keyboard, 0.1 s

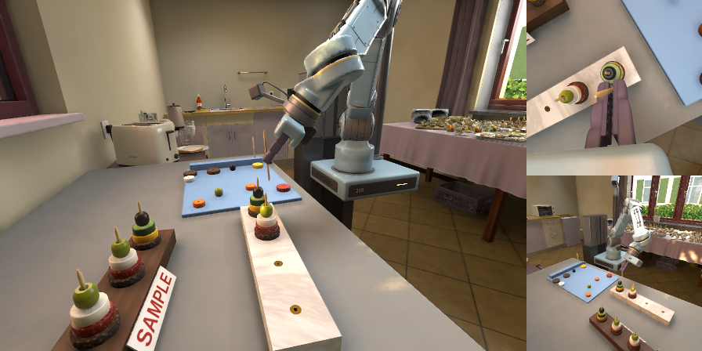R 8 119 471, -59 80 8, 12 -1 99, 3. Camera 269, -1 32 95, 100 4 0

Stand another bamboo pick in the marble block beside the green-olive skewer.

> d11 r2 s19 q2 x3
